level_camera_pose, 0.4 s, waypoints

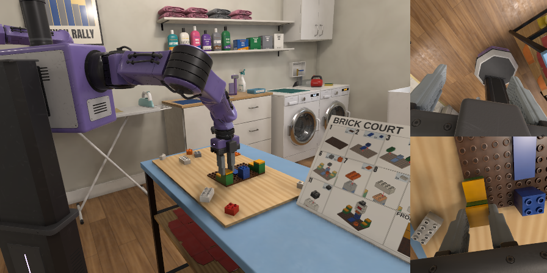R 54 372 877, 0 100 0, 84 -1 54, 31. L -668 57 1323, 0 100 0, 97 0 -24, 94. Camera 444, -2 27 96, 100 6 0
R513593469500600500584499554031 L333514581500600500597500476094

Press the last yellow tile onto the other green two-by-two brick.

R513596469500600500584500555021
